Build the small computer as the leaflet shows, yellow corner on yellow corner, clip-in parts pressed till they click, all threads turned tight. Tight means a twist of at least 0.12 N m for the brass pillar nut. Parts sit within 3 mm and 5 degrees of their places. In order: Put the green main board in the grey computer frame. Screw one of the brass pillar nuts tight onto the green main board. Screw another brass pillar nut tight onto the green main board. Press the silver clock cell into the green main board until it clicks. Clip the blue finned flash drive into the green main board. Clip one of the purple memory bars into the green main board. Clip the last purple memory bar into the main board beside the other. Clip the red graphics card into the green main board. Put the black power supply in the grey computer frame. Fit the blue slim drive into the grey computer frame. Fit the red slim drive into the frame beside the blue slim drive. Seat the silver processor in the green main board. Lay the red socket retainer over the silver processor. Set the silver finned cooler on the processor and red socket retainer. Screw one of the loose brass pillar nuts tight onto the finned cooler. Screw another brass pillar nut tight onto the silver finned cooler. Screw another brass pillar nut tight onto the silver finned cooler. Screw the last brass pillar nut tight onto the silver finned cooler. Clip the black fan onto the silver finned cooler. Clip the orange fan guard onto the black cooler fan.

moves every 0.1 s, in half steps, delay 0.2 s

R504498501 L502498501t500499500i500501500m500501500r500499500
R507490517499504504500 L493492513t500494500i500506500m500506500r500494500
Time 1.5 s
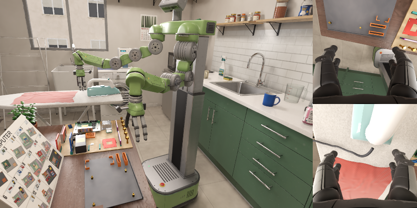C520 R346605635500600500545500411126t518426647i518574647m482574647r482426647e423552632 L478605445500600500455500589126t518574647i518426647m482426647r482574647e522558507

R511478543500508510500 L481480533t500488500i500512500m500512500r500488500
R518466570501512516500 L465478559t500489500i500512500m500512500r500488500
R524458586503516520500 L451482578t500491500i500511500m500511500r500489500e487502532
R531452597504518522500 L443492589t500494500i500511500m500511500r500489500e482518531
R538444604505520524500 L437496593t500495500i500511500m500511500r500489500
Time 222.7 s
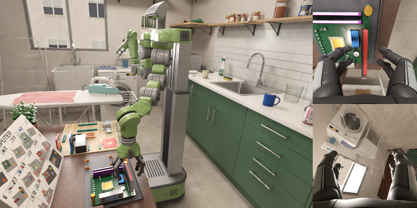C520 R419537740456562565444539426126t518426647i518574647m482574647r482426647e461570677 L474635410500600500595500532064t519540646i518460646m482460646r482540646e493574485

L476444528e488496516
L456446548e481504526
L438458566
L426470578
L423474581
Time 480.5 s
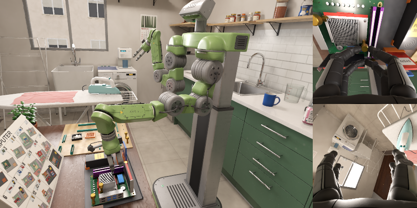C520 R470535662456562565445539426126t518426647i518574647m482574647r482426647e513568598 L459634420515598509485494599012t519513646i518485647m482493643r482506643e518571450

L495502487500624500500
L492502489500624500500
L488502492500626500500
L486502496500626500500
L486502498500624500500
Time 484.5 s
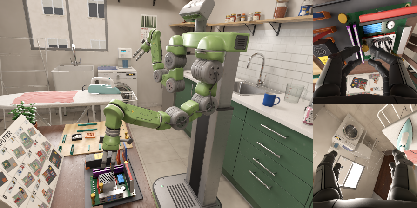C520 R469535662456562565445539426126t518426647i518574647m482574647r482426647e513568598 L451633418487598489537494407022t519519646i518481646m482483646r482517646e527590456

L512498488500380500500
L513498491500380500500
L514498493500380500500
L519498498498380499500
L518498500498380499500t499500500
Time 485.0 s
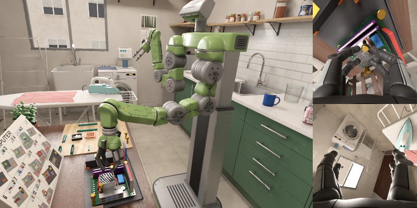C520 R469535662456562565445539426126t518426647i518574647m482574647r482426647e513568598 L454633415504599483599494489022t519519646i518481646m482481646r482519646e522582456

L516498503500380500500
L514498507500380500500
L514498509500380500500
L511500510500388500500
L507504508500428500500
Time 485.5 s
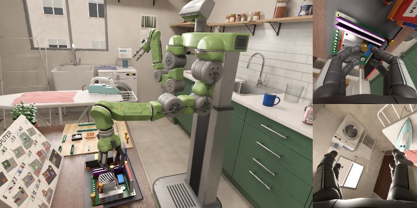C520 R469535662456562565445539426126t518426647i518574647m482574647r482426647e513568598 L458633417517598495558494582022t518519646i518481646m482481646r482519646e517571452

L505506504500472500500
L503506499
L503502499
hold
hold
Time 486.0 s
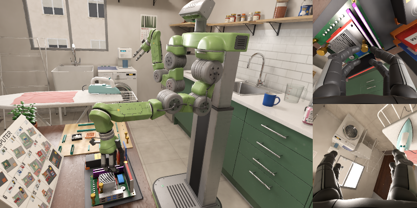C520 R469535662456562565445539426126t518426647i518574647m482574647r482426647e513568598 L459634418518598501529494596022t518519646i518481646m482481646r482519646e517568451

Lt500495500i500504500m500504500r500495500
hold
L501500498500502500500m500504500
L501500498500504500500t500495500i500499500m500505500r500495500
Lt501500500r500496500e502512501
L503498499500510500500t500498499i500503499m500502499r500498499
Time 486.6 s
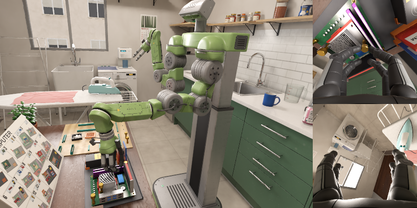C520 R470535662456562565445539426126t518426647i518574647m482574647r482426647e513568598 L459634418518598501530494595015t518515647i518484646m482485646r482514646e517568451

L498498495500550500500t500495497i500509497m500505497r500494497
L494500490502592501500t500491496i500514495m500510495r500490495
L492500489501614503500t500491496
L491498491499618502500i500513496
L489498495500620500500t500491497r500495498
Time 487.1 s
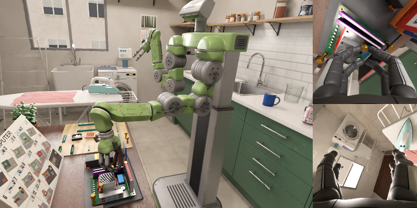C520 R469535662456562565445539426126t518426647i518574647m482574647r482426647e513568598 L457634416516598492575493566013t518514646i518485646m482493643r482506643e518574453

L486498498500620500500
L487500500500620500500i500513495
L488500503500620500500
L489500508500620500500
L490500511502620501500
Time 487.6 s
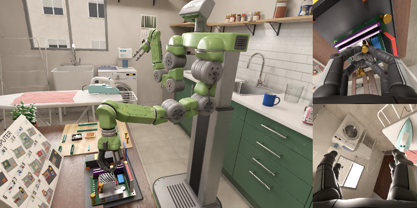C520 R470535662456562565445539426126t518426647i518574647m482574647r482426647e513568598 L453634415500598482594494466013t519514647i518485646m482493643r482506643e523583456

L492500512502620501500
L494500513500620500500
L498498514500620500500
L501498516502620501500
L504500515502618501500
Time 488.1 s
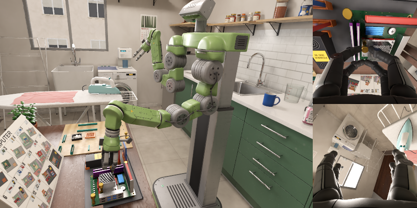C520 R470535662456562565445539426126t518426647i518574647m482574647r482426647e513568598 L451634419485599492515494401013t519514647i518486646m482493643r482506643e528589456

L507500514502618501500
L509498513500620500500
L512498512500620500500
L515500509502620501500
L516498508502618501500
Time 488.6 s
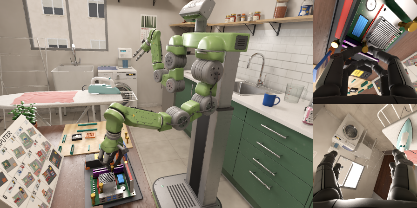C520 R470535662456562565445539426126t518426647i518574647m482574647r482426647e513568598 L452634422486599510421494439013t519515647i518486646m482493643r482506643e527590453

L516498503502620501500
L515500501500612500500
L512498499500572500500
L506498501500528500500
hold
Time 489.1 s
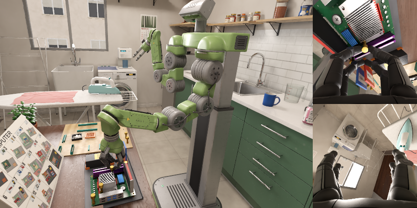C520 R469535661456562565445539426126t518426647i518574647m482574647r482426647e513568598 L456634423499598518403494525013t519514647i518485646m482493643r482506643e522588450

hold
L504494502t500493497i500509497m500504499r500496499
L501490503500490500500t500497499i500503499m500501500r500499500
L496490505498450499500t500501500i500499500m500499500r500501500
L492492503498406499500m500499500r500501500
L488496501500384500500t500503500i500499499m500498499r500502499
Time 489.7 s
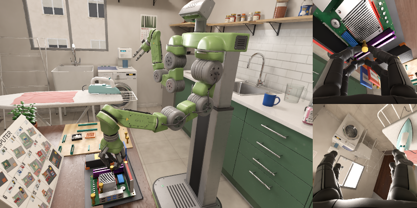C520 R469535661456562565445539426126t518426647i518574647m482574647r482426647e513568598 L456634423499598518404494529014t519514647i518485647m482493644r482506644e522588450

L488500497500380500500t500503500i500498500m500497500r500503500
L488500492500380500500t500504500i500497500m500496500r500504500
L490500489500380500500i500499500m500495501r500506501
L491500487500380500500i500499500m500494502r500507502
L495500487500380500500m500494502r500507502
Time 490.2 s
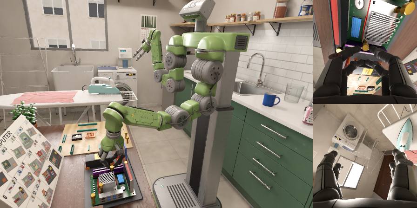C520 R470535662456562565445539426126t518426647i518574647m482574647r482426647e513568598 L452633422484598508428494430021t519519647i518482646m482489644r482510644e528588454

L498498486500380500500t499500500m500495502
L501498485500380500500r500504501
L504500486500380500500m500498501
L507500486498380499500
L510498487498380499500
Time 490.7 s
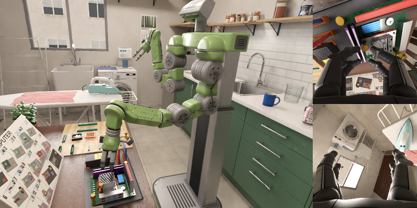C520 R470535662456562565445539426126t518426647i518574647m482574647r482426647e513568598 L451633418486598490527495404022t518520647i518482646m482482646r482518646e528586457

L512498488500380500500
L515498492500380500500i500499500m500499500
L516500494500380500500
L517498497500380500500
L517498501500380500500
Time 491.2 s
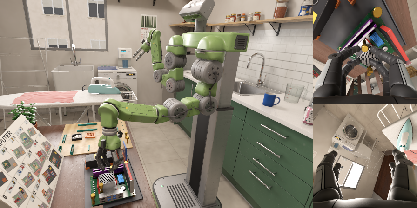C520 R469535662456562565445539426126t518426647i518574647m482574647r482426647e513568598 L454633415502598483597494478023t518520647i518481646m482481646r482519646e522578456

L516498503500380500500
L516500508500380500500
L514498509500380500500
L511498510500388500500
L507504508500428500500
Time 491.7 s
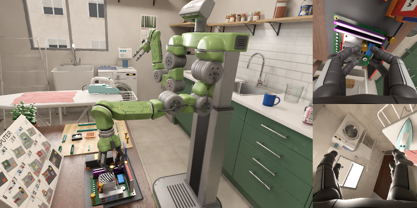C520 R469535662456562565445539426126t518426647i518574647m482574647r482426647e513568598 L457633416516598492574494568023t518520647i518481646m482481646r482519646e518569453

L505508504500472500500
L502506501
L501502498500500500500
hold
hold
